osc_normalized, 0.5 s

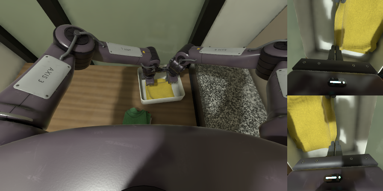R 558 -161 64, 24 6 -97, 96 12 24, 3. L 543 -33 64, 24 0 -97, -96 -12 -24, 3. Base. Head 0 64. Camera 119 -2 720, 43 0 -90, 0 -100 0

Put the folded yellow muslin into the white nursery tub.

[0.132, 0.007, -0.119, 0.015, -0.026, -0.012, 0.90, 0.133, 0.006, -0.122, 0.005, -0.023, 0.002, 0.95, 0.000, 0.000, 0.000, 0.000, 0.000]
